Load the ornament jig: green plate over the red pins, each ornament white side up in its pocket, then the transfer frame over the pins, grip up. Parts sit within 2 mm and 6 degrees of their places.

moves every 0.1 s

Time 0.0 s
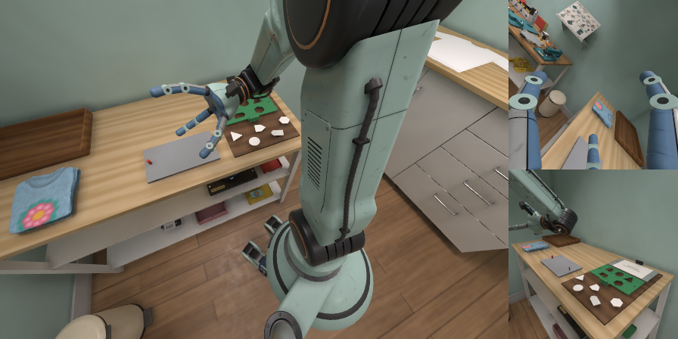C560 R461570316426507433433479571142t500418647i571541647m429541647e522509293

Rt500501500i499500500m501500500
R500503501501500498500t500512500i490494500m510494500
R501508503502501496500
R501514505503502492500t500511499i491495499m509495499
R502520508504503488500t500507499i491495499m509495499
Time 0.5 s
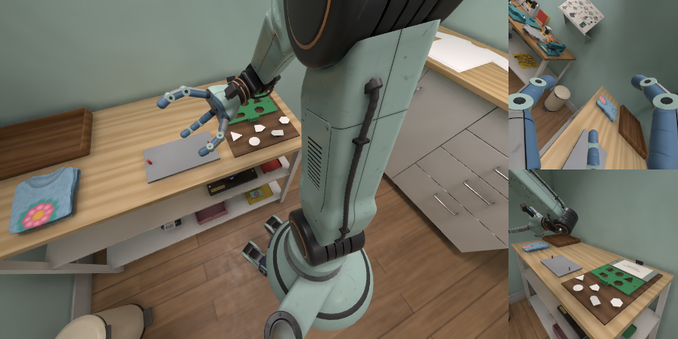C560 R462574317426514434433481572124t500430647i561535647m439535647e523509293

R504524511506504486500t500506500i490495500m510495500
R505526513507504485500t500505500i490494500m510494500
R507525515507504485500t500506500i489494500m511494500
R508525517508505484500t500507500i490494500m510494500
R510524518508506485500t500508500i490494500m510494500
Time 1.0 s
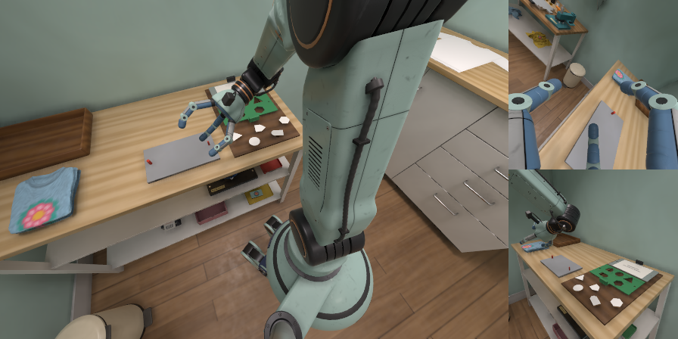C560 R466590326430544444435492576092t500441646i544526647m456526647e523509293

R511523519509506486500t500508500i490494500m510494500
R512522520509506486500t500508500i490494500m510494500
R512520521509506487500t500509500i490494500m510494500
R513518521509506488500t500510500i490494500m510494500
R514517522509506488500t500512500i490494500m510494500
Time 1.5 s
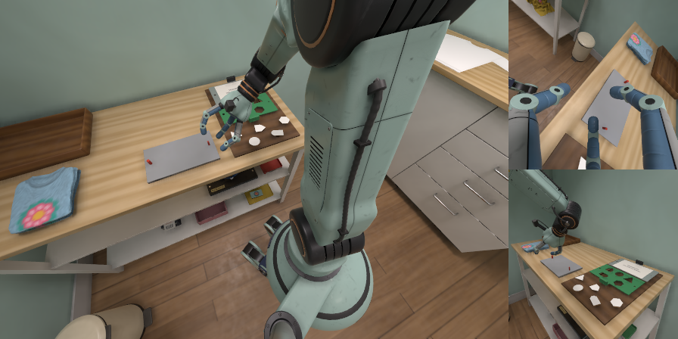C560 R473602338438568461442494581061t500455647i530517647m470517647e524509293

R515515523509506488500t500512500i490494500m510494500
R515514524509506489500t500512500i495497500m504497500
R515513525510506490500t500512500i496498500m504498500
R515511525510506490500t500503500
R516510526510506490500t500507497i487492495m514492495
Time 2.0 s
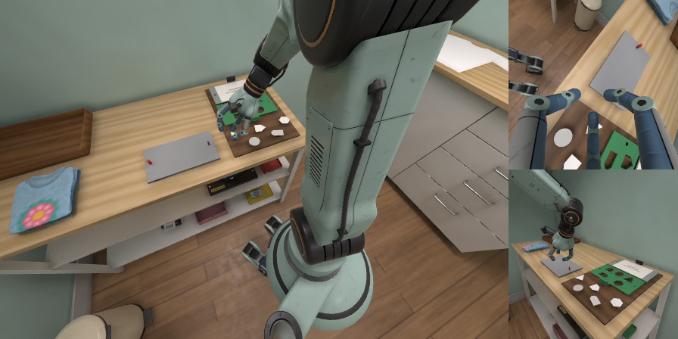C560 R482610352449584480450490586039t500470647i522513647m478513647e524509293

R516509526510506491500t500505500i499499500m501499500
R516507526510506491500t500510498i490494496m510494496
R515506526510506492500t500517494i483490490m517490490
R515505527511506492500t500501500i500501500m500501500
R516504528511506493500t500495503i510506504m490506504
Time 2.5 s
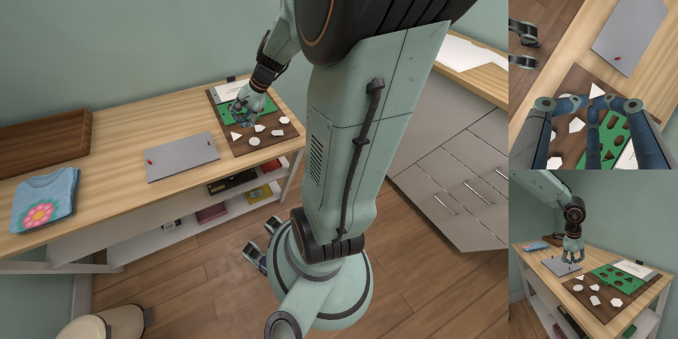C560 R491613367462592502457481588011t500482643i510505641m490506641e524509293

R516503528511506493500
R515503528511505493500
R515503528511505494500
R515503528511505494500
R514503529511505495500
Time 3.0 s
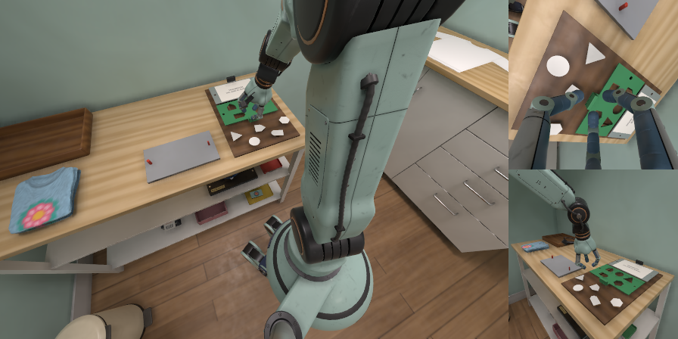C560 R499615382473594521462470588033t500475647i521512646m479512646e524510295

R512505528511504495500
R511509527511504495500
R509512523509503496500
R506515518506503497500
R503516512504502498500
